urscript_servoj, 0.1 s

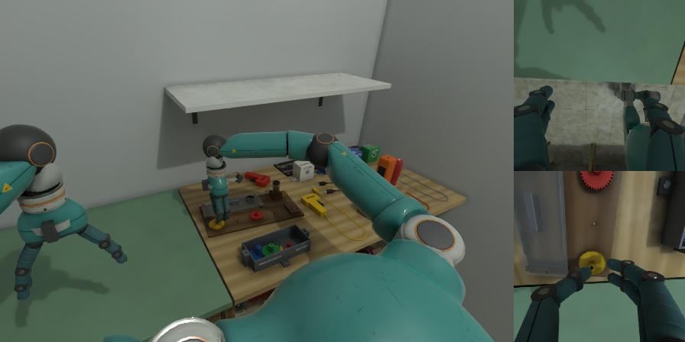R joints 136 35 -91 67 -71 86 59, 591 11 70, -1 1 -100, -100 0 1, 22, tips 0 -20 145, 12 19 147, -12 19 147. L joints 155 112 -86 121 -60 112 -43, 361 361 221, 0 0 -100, 0 -100 0, 126, tips 0 75 145, 12 -74 147, -12 -74 147. Torso joints 292. Base. Camera -94 239 617, 78 -41 -48, -46 -89 2
servoj([2.3727, 0.6136, -1.5851, 1.1715, -1.2372, 1.4932, 1.0327]) # right
rq_move(211) # right
set_thumb([0.000, -0.020, 0.145]) # right
set_index([0.012, 0.019, 0.147]) # right
set_middle([-0.012, 0.019, 0.147]) # right
servoj([2.7086, 1.9496, -1.5057, 2.1099, -1.0410, 1.9595, -0.7580]) # left
rq_move(0) # left
set_thumb([0.000, 0.075, 0.145]) # left
set_index([0.012, -0.074, 0.147]) # left
set_middle([-0.012, -0.074, 0.147]) # left
set_torso([0.292])
set_base([0.000, 0.000, 0.0000])

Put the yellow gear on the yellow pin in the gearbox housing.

servoj([2.3674, 0.5628, -1.5850, 1.0724, -1.2445, 1.4998, 0.9877]) # right
rq_move(210) # right
set_thumb([0.000, -0.019, 0.145]) # right
set_middle([-0.012, 0.019, 0.146]) # right
